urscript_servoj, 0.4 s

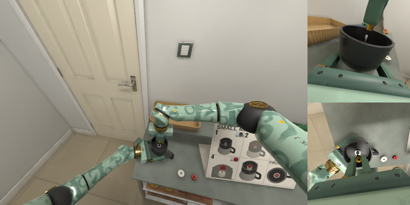R joints 83 12 -103 88 -127 89 -124, 430 -13 149, 1 -1 -100, -5 -100 1, 17. L joints 21 18 -48 67 137 -44 82, 433 -17 50, 28 -94 -20, -96 -29 1, 94. Torso joints 423. Base. Head 3 40. Camera 124 5 670, 76 4 -64, 5 -100 0
servoj([1.4450, 0.2049, -1.8006, 1.5384, -2.2243, 1.5547, -2.1648]) # right
rq_move(215) # right
servoj([0.3735, 0.3064, -0.8344, 1.1666, 2.3952, -0.7733, 1.4285]) # left
rq_move(37) # left
set_torso([0.423])
set_base([0.000, 0.000, 0.0000])
set_head([0.0537, 0.6986])

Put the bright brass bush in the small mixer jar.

servoj([1.4325, 0.1906, -1.8043, 1.5134, -2.2266, 1.5445, -2.1679]) # right
rq_move(255) # right
servoj([0.3735, 0.3050, -0.8330, 1.1640, 2.3959, -0.7741, 1.4274]) # left
rq_move(60) # left
set_head([0.0555, 0.6989])
